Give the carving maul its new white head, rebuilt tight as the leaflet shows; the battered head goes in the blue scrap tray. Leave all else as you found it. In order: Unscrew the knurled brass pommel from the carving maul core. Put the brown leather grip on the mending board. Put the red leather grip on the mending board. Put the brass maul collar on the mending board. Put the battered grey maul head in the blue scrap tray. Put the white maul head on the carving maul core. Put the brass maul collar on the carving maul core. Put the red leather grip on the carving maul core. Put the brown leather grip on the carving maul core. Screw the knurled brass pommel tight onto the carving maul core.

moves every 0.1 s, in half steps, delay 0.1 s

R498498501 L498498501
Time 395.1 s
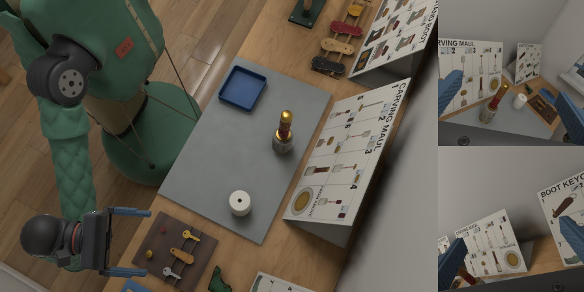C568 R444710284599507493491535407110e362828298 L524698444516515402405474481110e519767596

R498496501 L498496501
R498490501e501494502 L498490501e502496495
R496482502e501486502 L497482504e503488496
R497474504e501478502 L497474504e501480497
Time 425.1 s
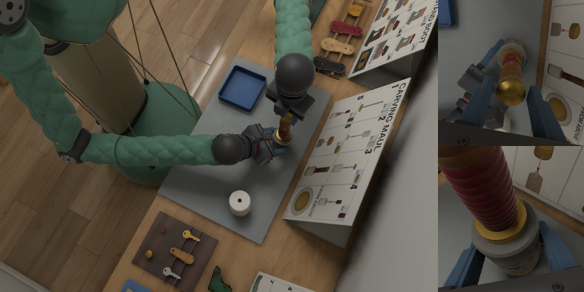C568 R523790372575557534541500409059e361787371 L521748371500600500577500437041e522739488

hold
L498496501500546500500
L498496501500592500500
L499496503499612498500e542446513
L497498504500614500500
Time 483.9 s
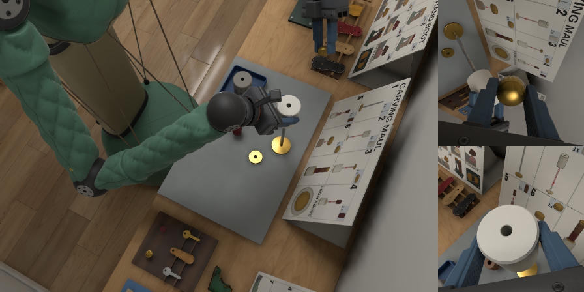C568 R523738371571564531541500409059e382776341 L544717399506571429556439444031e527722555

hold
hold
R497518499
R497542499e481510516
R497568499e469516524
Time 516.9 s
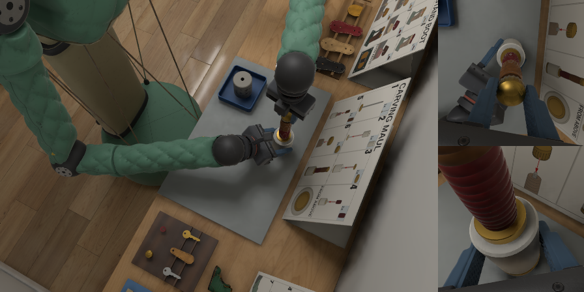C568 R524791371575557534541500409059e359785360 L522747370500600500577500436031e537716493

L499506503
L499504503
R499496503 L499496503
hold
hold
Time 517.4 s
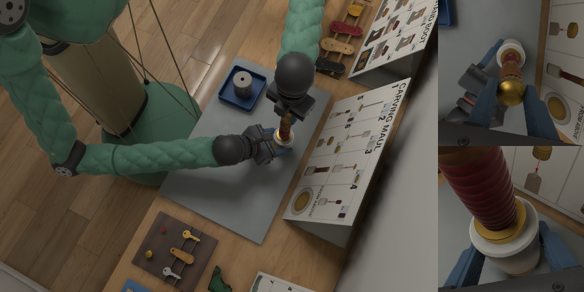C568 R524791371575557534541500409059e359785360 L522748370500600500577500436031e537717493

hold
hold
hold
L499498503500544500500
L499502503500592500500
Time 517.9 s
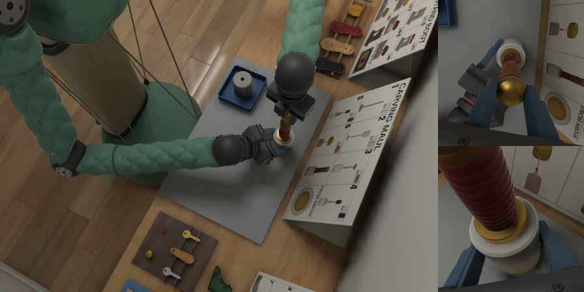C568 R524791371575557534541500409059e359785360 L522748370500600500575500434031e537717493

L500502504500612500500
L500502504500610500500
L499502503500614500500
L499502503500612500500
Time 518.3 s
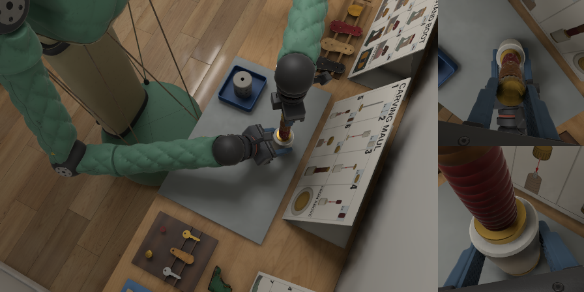C568 R524791371575557534541500409059e359785360 L522748370500600500505500400031e541708494

L497502504500614500500
L497502504500612500500
L499502503500614500500
L499502503500612500500
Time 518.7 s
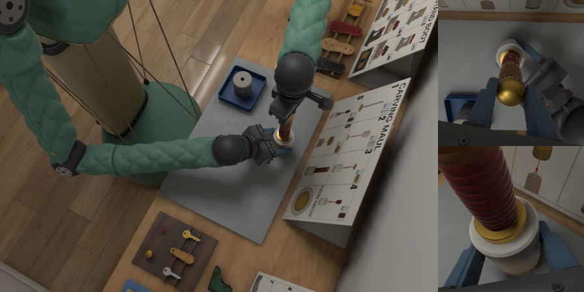C568 R524791371575557534541501409059e359785360 L522748370500600500430500429031e544700494

L499502503500612500500
L497502504500612500500
L499502503500612500500
L499502503500614500500
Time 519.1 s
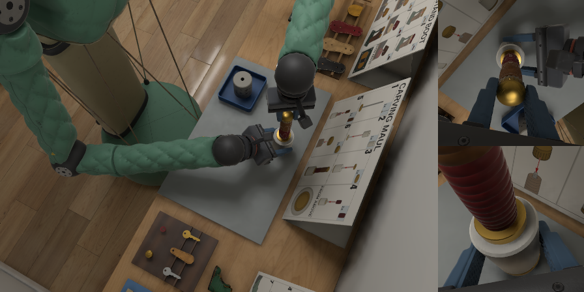C568 R524791371575557534541501409059e359785360 L522748370500600500400500503031e547693494

L499502503500614500500
L497502504499612498500
L497502504499614498500
L499502503500614500500
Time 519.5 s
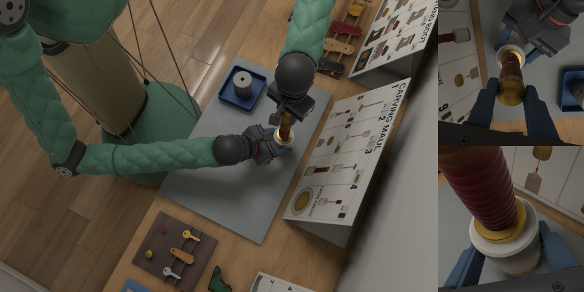C568 R524791371575557534541500409059e359785360 L522748370500600500435500576031e548687494

L499502503500614500500
L497502504499612498500
L497502504499610498500
L499502503500614500500
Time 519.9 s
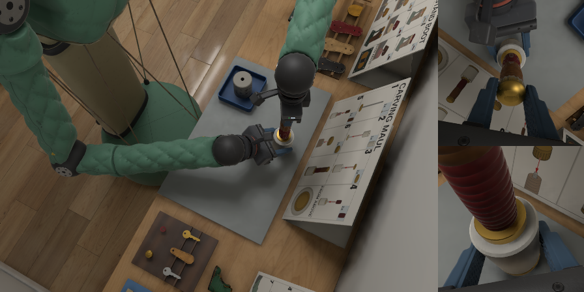C568 R524791371575557534541500409059e359785360 L522748370500600500511500599031e549682493

L499502503500614500500
L497502504500612500500
L497502504500614500500
L499502503502606499500
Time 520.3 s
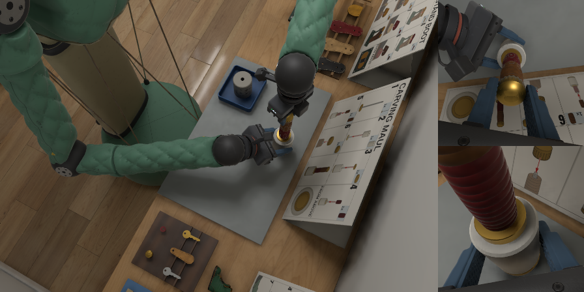C568 R524791371575557534541500409059e359785360 L522748370500600500581500559031e550677493

L499502503500568500500
L497502504500526500500
hold
hold
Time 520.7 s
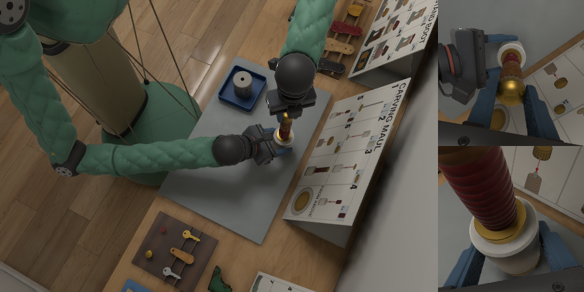C568 R524791371575557534541500409059e359785360 L522748370500600500598500521031e550674492

L499496503500500500500
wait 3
L497498504500500500510
L499498503500500500509
hold
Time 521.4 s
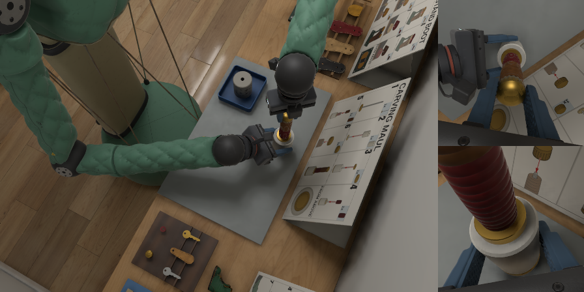C568 R524791371575557534541500409059e359785360 L522748370500600500598500521038e551674492

hold
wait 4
L496496502500498500500
hold
L497496504
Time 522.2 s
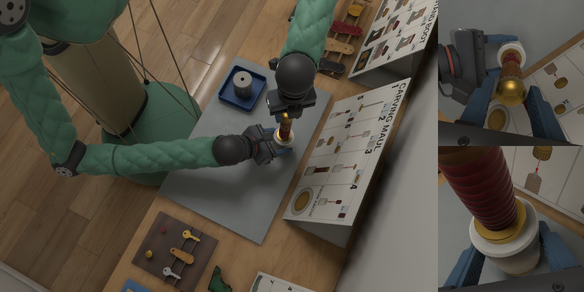C568 R524791371575557534541500409059e359785360 L522748370500600500598500522040e550674492

hold
L499496503
L499496503499498498500
L499498503499464498500
L499502503500418500500
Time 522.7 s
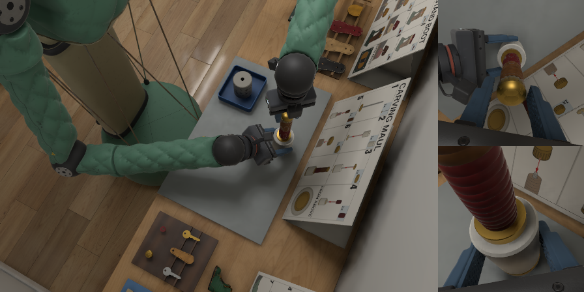C568 R524791371575557534541500409059e359785360 L522748370500600500597500522040e551674492

L497502504500394500500
L497500504500388500500
L498496501500388500500
L499496503500388500500
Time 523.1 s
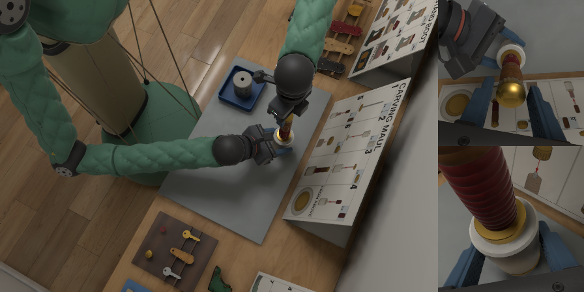C568 R524791371575557534541500409059e359785360 L522748371500600500561500579040e550678492

L497498504498388501500
L499498503498386501500
L499498503500386500500
L498496501500388500500
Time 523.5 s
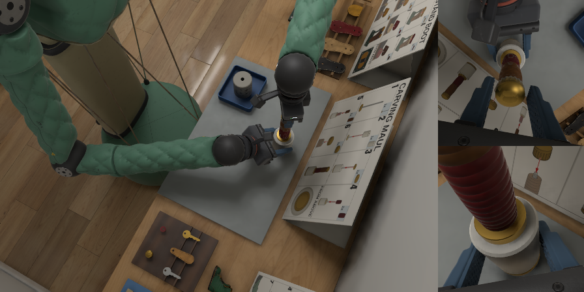C568 R524791371575557534541500409059e359785360 L522748371500600500483500599040e549684494

L498496501499386498500
L497498504500386500500
L497498504500386500500
L499498503500386500500
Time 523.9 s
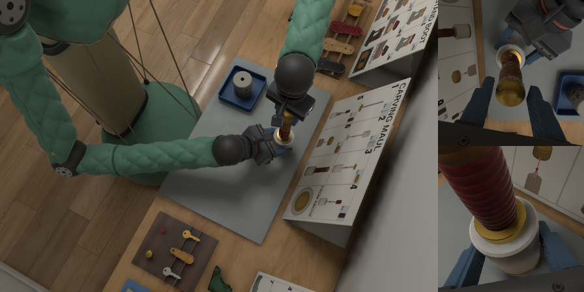C568 R524791371575557534541500409059e359785360 L522748370500600500416500555040e548689494

L498498501500386500500
L498496501500386500500
L499498503500388500500
L499496503499390498500
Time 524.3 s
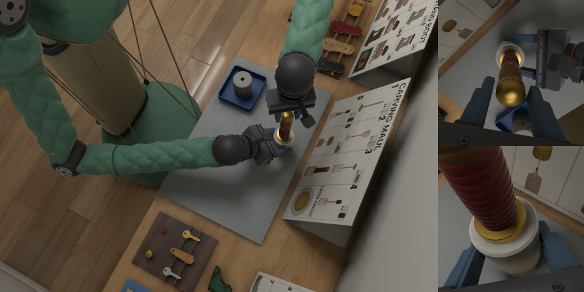C568 R524791371575557534541500409059e359785360 L522748370499600500403500474040e546696494

L497498504502386499500
L498496501500386500500
L499498503500388500500
L499498503500388500500
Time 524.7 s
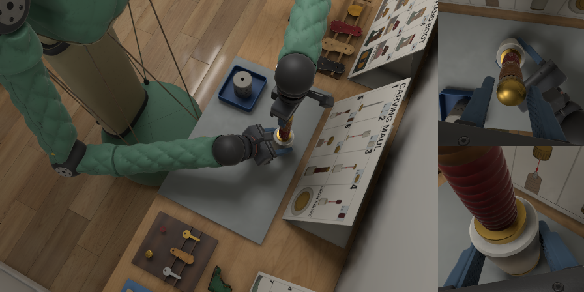C568 R524791371575557534541500409059e359785360 L522748370500600500453500412040e543703494

L497498504500386500500
L496496502500386500500e485534492
L498496501502390499500
L498498501500390500500
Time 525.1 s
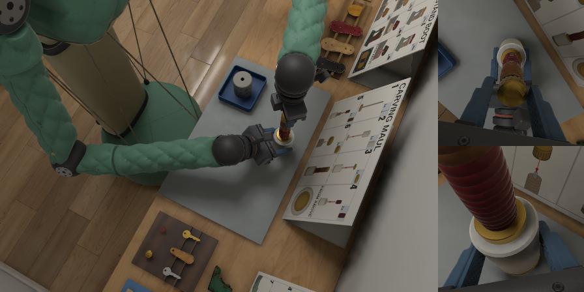C568 R524791371575557534541500409059e359785360 L522748371500600500533500405040e540711494

L499498503499426498500
L500498504500468500500
L499496503
L499498503500500500460
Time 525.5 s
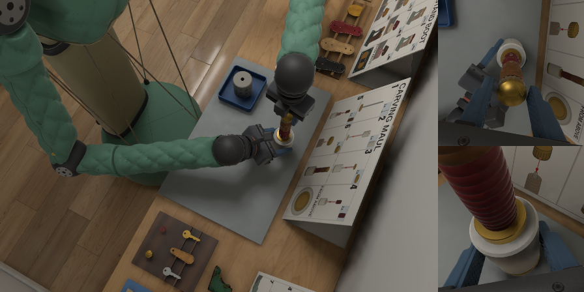C568 R524791371575557534541500409059e359785360 L522748370500600500577500437040e537717493

hold
hold
hold
hold
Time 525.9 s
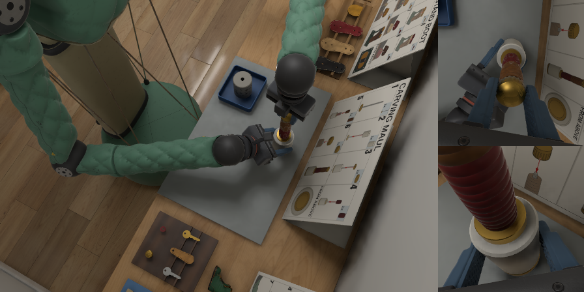C568 R524791371575557534541500409059e359785360 L522748370500600500577500437032e537717493

hold
L496498502500546500500
L496498502500592500500
L499498503500612500500
L499498503500614500500
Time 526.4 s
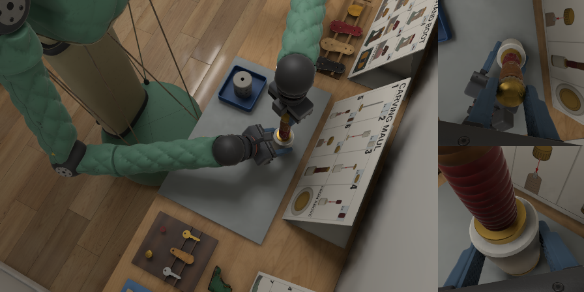C568 R524791371575557534541500409059e359785360 L522748370500600500554500416031e539713493

L497498504500614500500
L497498504500612500500
L497498504500612500500
L499498503500614500500
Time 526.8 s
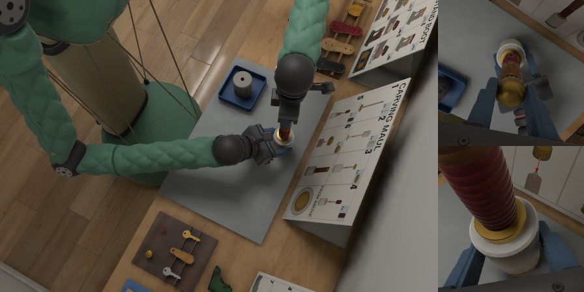C568 R524791371575557534541500409059e359785360 L522748370500600500475500403031e543704494

L499498503500612500500
L499498503500614500500
L499498503500612500500
L497498504500614500500
